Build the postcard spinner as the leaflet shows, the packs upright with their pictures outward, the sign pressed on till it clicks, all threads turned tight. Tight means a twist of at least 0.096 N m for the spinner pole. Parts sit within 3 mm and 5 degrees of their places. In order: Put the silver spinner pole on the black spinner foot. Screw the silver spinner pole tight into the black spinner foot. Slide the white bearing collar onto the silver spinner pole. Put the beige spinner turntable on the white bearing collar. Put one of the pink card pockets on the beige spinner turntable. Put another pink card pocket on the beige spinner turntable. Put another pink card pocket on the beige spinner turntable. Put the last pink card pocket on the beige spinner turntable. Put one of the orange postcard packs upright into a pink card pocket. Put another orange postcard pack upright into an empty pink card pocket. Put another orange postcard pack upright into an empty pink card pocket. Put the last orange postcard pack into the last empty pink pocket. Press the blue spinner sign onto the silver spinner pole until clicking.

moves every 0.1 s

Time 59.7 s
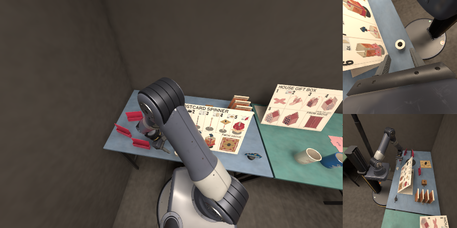C553 R497679316560577480467501406055e491557302 E510553

R505507495
hold
hold
hold
R501499500499500500500
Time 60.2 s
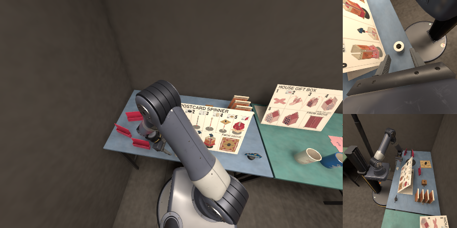C553 R498681315562576479468501405055e489559303 E510553

hold
hold
hold
R508507497
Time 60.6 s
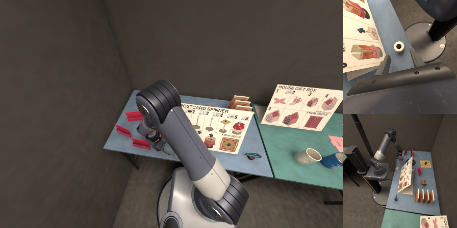C553 R499681315562575479468500405055e490560303 E510553

R515515495
R518520494
R517519494
R515517495
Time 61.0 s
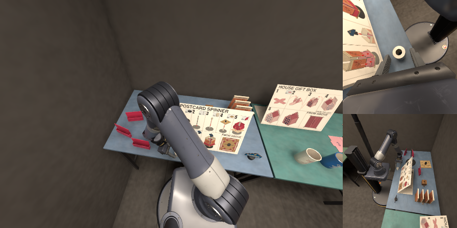C553 R506689313562575479468500405055e489564307 E510553

R512514495
R507507497
hold
hold
hold
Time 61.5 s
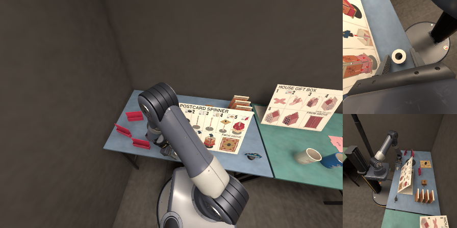C553 R508692312562575479468500405055e489566309 E510553

hold
R500500500
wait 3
R501500500500500500460
R501500500500500500460
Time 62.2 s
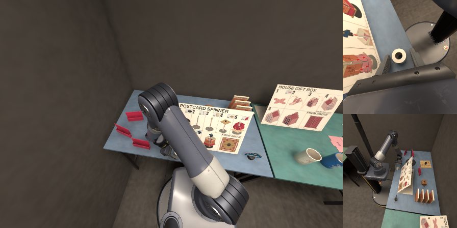C553 R508692312562575479468500405050e488566309 E510553

R501500499500500500460
R500499499500500500460
R500499499500500500463
hold
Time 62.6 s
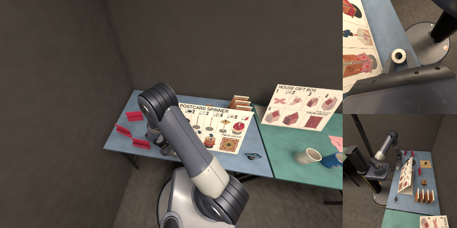C553 R508692312562575479468500405031e488566309 E510553

R501494500500499500500
R500483501500497500500
R496471507500493500500
R490462515500488500500
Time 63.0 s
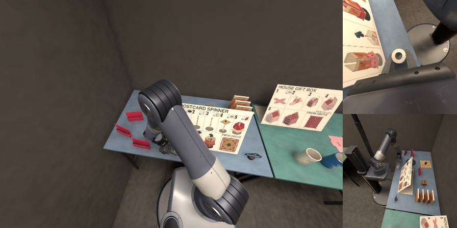C553 R507683314564575483475500403031e490561305 E510553

R485457522500484500500
R483456527500482500500
R483455529500481499500
R483454530500480499500
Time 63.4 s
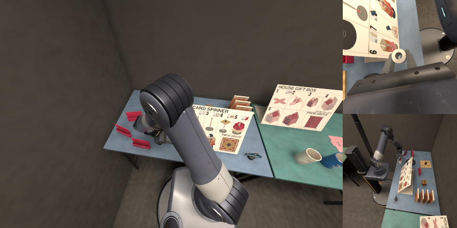C553 R499664326566575501502499400031e495550296 E510553

R484454529500480500500
R486455528500481500500
R487455529501481500500
R486454530501481500500
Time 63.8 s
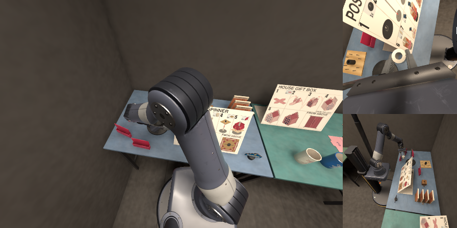C553 R492645339562576520531499405031e502542288 E510553

R486455531501481500500
R484457533501480500500
R481461535500480500500
R478465537500481500500
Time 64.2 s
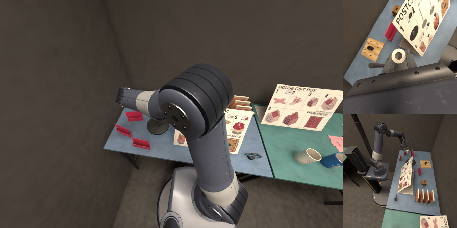C553 R484627354554576537557499418031e507538284 E510553

R476472538501482500500
R474480536501483500500
R478489529501486500500
R485497519500490500500
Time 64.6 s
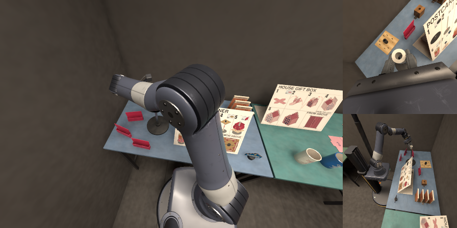C553 R474620368544576548574500433031e506540287 E510553

R493500510500494500500
R498501503
hold
R501500499
hold
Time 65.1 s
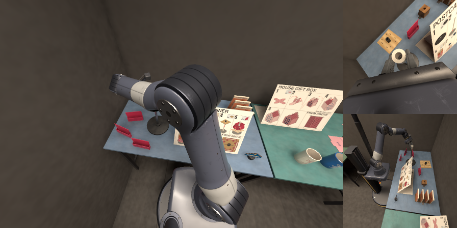C553 R472620369542576550577500436031e505540288 E510553

hold
R501504499
R501509499
R501513499
R501516499
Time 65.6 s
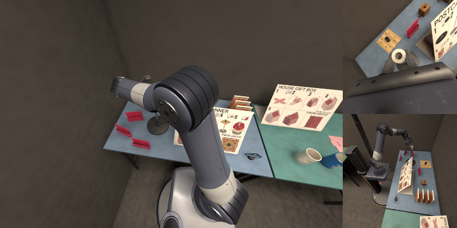C553 R472624369543576550576499435031e504541289 E510553

R501522499
R501530499
R501539500
R501545500500500501500
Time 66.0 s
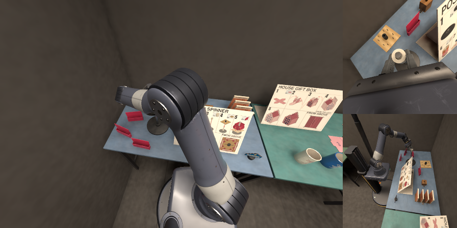C553 R472637369543576550576499435031e500545293 E510553

R501550500
R500551499
R501551499
R501550499
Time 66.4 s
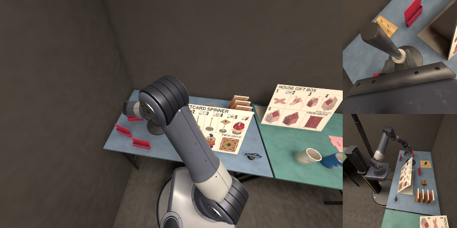C553 R472659369542576550576500435031e493555300 E510553

R501549500
R500547499
R500540499
R500530499
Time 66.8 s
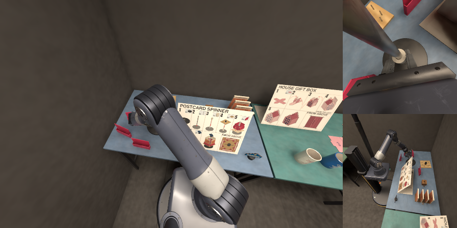C553 R473680369543576550576500435031e486566306 E510553

R501521499
R501514500
R501507500
hold
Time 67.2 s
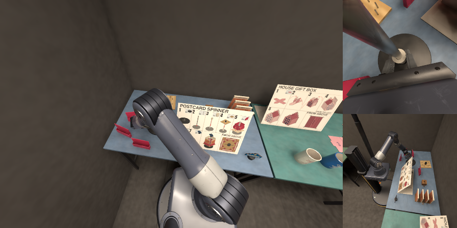C553 R473686370542576550576500435031e484571309 E510553

hold
R500501499500500500525
hold
hold
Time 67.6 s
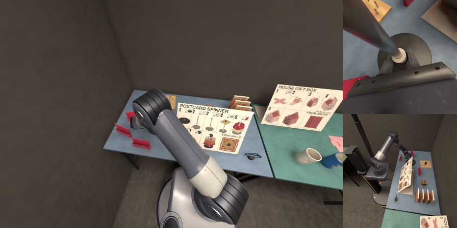C553 R472687369542576550576500435044e483572309 E510553

hold
hold
hold
R499495496
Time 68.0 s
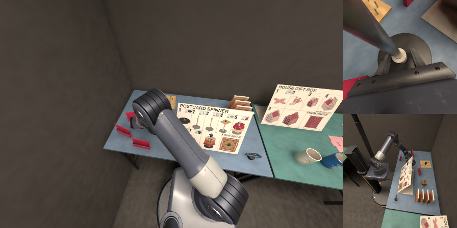C553 R472687369542576550576500435056e483571309 E510553

R495487491
R489480488499500501500
R485477487498499502500
R478474492496498503500
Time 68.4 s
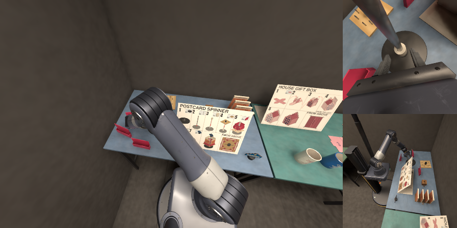C553 R467678365540577549577500436056e484566304 E510553

R470472503492497504500
R469471516490494505500
R476473529489492506500
R489478539489490506500
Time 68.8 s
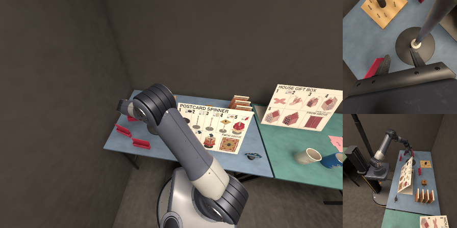C553 R455667374530587539583497444056e487563304 E510553

R502485546490488505500
R514493546493486505500
R521498544495486504500
R527502543498486503500
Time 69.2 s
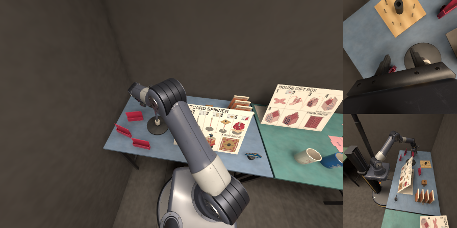C553 R459664391518592534591497459056e495566314 E510553

R530507541501485503500
R533511537504486502500
R535514535508487500500
R534517532512488499500
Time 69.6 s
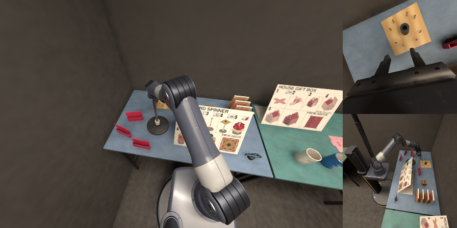C553 R475670410507590544598501481056e504569322 E510553

R531518527514490498500
R525517521515493497500
R517515514514495497500
R510512508511497498500
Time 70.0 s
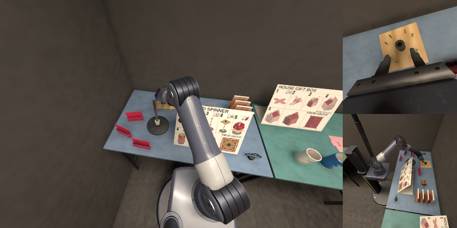C553 R484677418505580560600500491056e508572326 E510553

R504506504507499499500
R501503502504499500500
hold
hold
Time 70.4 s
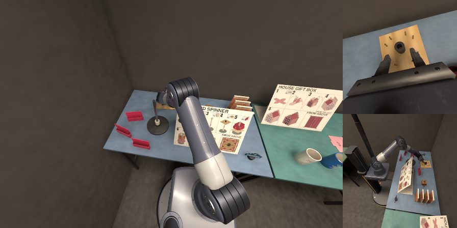C553 R485679420505576565600500493056e508574327 E510553

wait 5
R501498498
hold
hold
hold
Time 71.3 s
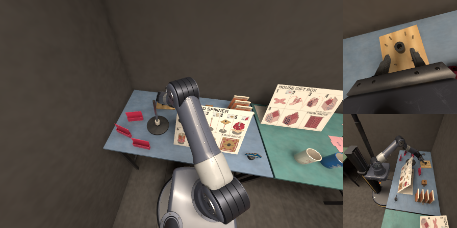C553 R485679420505576565600500492056e508574327 E510553

R502507506
R502516513500501500500
R503520517
R502519517
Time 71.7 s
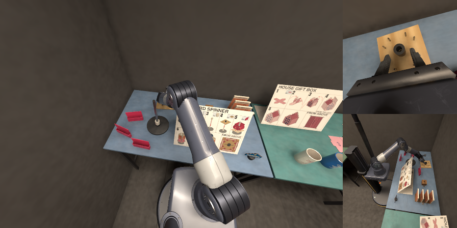C553 R485685424505576565600500492056e508580331 E510553

R502516515
R501512511
R501506506
hold
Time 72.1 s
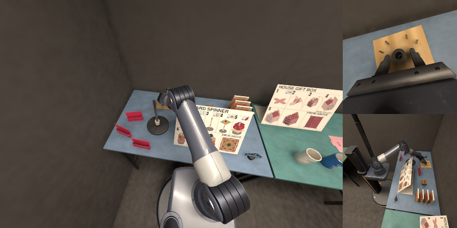C553 R486691430505576565600500492056e508588334 E510553

hold
hold
R501499499500500500460
R501499499500500500460
R501499499500500500460
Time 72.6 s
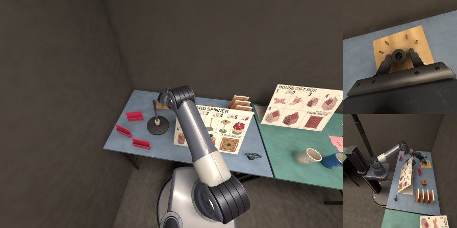C553 R486691430505576565600500492052e508588334 E510553

R500499499500500500460
R500499499500500500462
hold
R501497499
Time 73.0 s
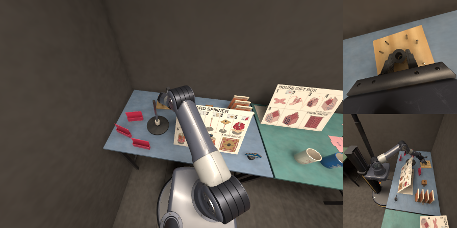C553 R486691430505576565600500492033e508588334 E510553

R501487498500499500500
R500474497
R500461494
R500453490
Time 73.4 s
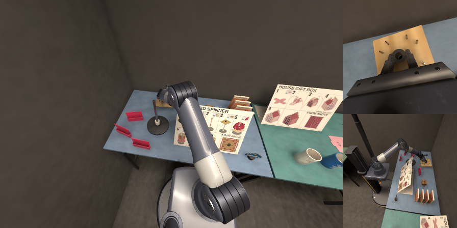C553 R486679428505576565600500493033e509581331 E510553

R500447487500502500500
R500446485500504500500
R501447483500507500500
R501447482500509500500
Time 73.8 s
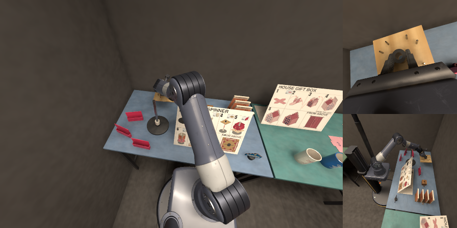C553 R485656422510576564599500485033e510565322 E510553

R500448480500511500500
R500448478500513500500
R499450475500515500500
R498451472501516500500
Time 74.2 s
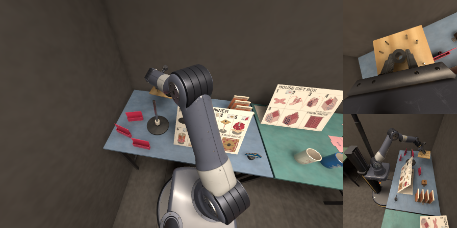C553 R485635412522576561594500466033e510553311 E510553

R496454468501517500500
R495457463500518500500
R492464459500519500500
R489470455500519500500
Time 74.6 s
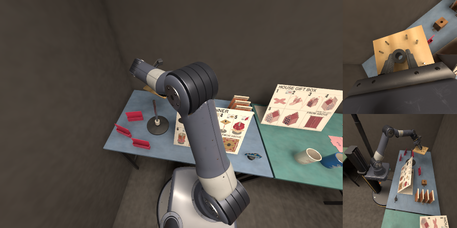C553 R482618396537576553582500442033e508546301 E510553

R487480451500519500500
R486489449500519500500
R485499452500517499500
R486506459500515499500
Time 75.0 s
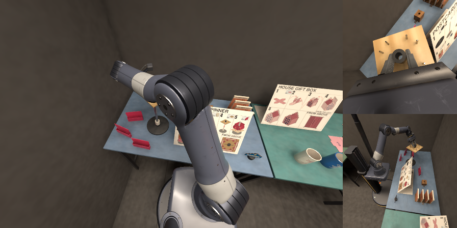C553 R475615375550576542565500424033e504544294 E510553

R490510471500512500500
R495509483500508500500
R499505492
hold
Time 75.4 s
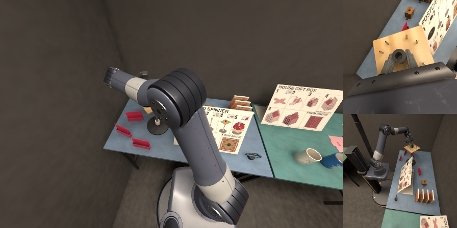C553 R473618369554575537557499418033e500545293 E510553

R500500499
hold
hold
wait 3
R502499499
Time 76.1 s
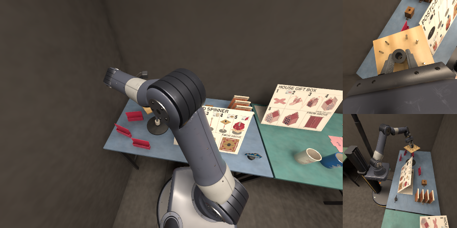C553 R473618369554575537557499418033e500545293 E510553

hold
hold
R501499500
hold
hold
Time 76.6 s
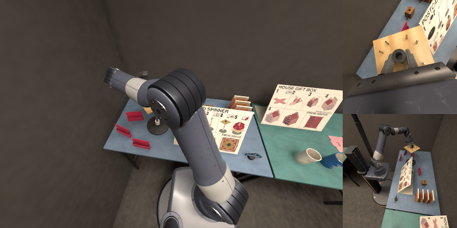C553 R473618369554575537557499418033e500545293 E510553

R500504499
R500509499
R500513499
R501516499
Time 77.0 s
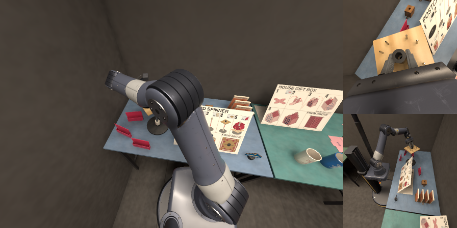C553 R473622369554575537557499418033e499546294 E510553

R501524499
R501532499
R500542499
R500548499
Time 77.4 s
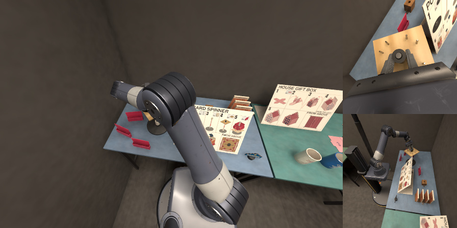C553 R473636369555575537557499418033e496550297 E510553

R501550499
R501551499
R501551499
R501549499
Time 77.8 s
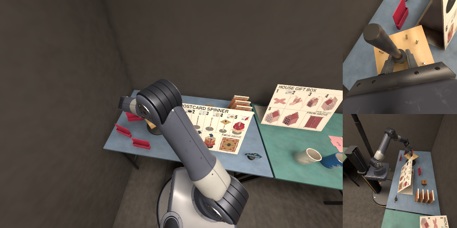C553 R473659369555575537557499418033e489560303 E510553

R501539499500500501500
R501530499
R500521499
R500514499
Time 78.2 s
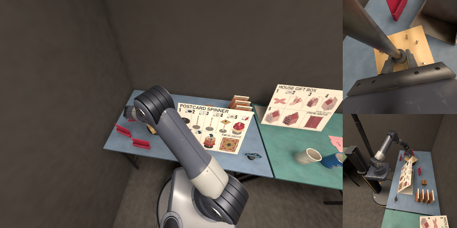C553 R473674369554575537557500418033e485568307 E510553

R500506499
hold
hold
R501501499500500500523
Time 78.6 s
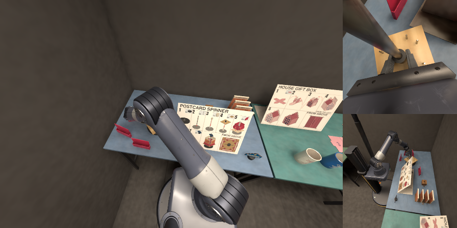C553 R473675369554575537557500418033e485569308 E510553

hold
hold
hold
hold
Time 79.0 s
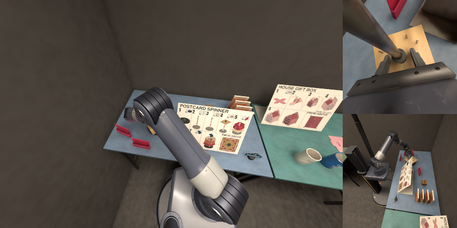C553 R473676369554575537557500418056e484569308 E510553

hold
R498495497
R493487494
R487481491499500501500
R483480491498501502500
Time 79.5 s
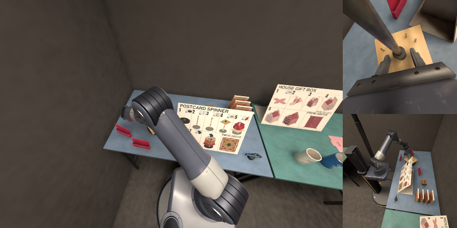C553 R470671367554576537557500418056e484567306 E510553

R477481498496503504500
R471485512494505507500
R474489527494508510500
R486491539495509511500
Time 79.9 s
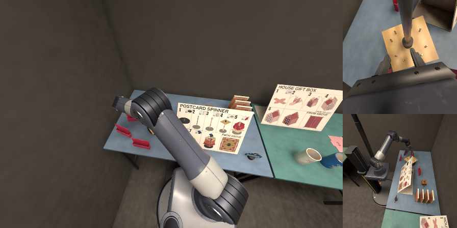C553 R458665372549583527550498414056e484570308 E510553

R504495543497510511500
R520497541499511511500
R532499534500511509500
R540499528501511508500
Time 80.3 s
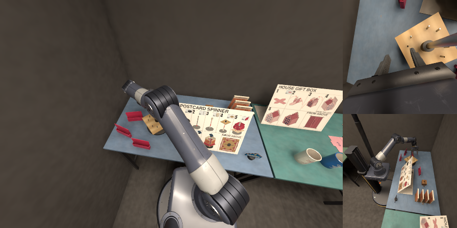C553 R465663389539591517536502407056e491575318 E510553

R545500521501512507500
R548500516501513506500
R548500512501513505500
R550500508500513504500
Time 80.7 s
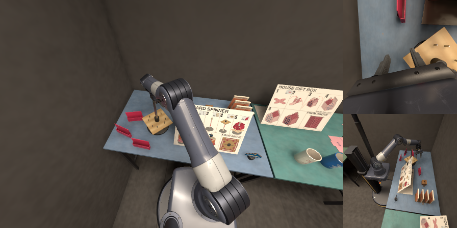C553 R484664397533594511517506402056e503572324 E510553

R551500504499512502500
R552501501499512501500
R549500499498512499500
R544500497497510498500
